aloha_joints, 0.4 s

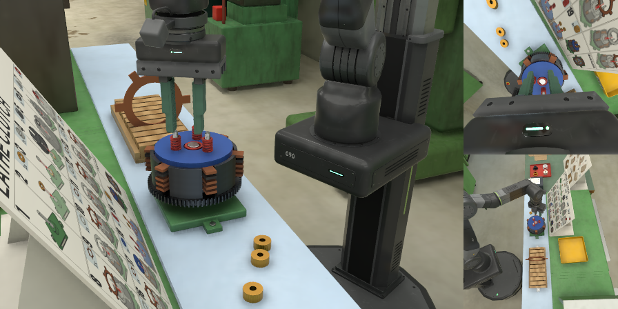R joints -15 35 68 0 76 -21, 605 79 161, 0 0 -100, 58 -81 -1, 28. Torso joints 390. Base. Camera 1024 593 429, -64 -64 -43, -71 70 0
[-0.260, 0.619, 1.194, 0.006, 1.331, -0.365, 0.26, 0.390, 0.000, 0.000, 0.000]

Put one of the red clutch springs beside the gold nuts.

[-0.198, 0.604, 1.287, -0.001, 1.249, -0.424, 0.26, 0.390, 0.000, 0.000, 0.000]
